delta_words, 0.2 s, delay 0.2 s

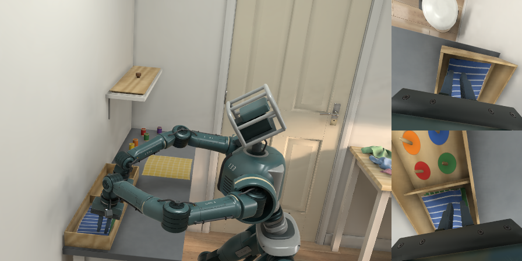R -269 921 1437, -18 98 1, 98 18 -5, 17. L -277 919 1246, -18 98 1, -98 -18 4, 17. Base. Camera 1752, 3 36 93, 100 -9 0

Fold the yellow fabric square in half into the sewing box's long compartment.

R right 4 up 28 tipright 3 L right 4 up 28 tipright 4 B500500500
